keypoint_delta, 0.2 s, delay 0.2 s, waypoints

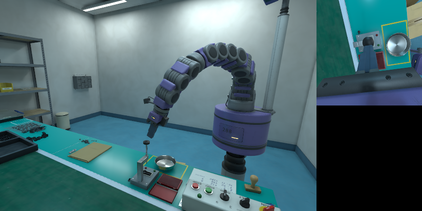R -31 283 661, -33 93 17, 47 0 88, 0. Base. Camera 520, 0 21 98, 100 -1 0

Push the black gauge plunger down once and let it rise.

R457507520522509485525509494 B500500500
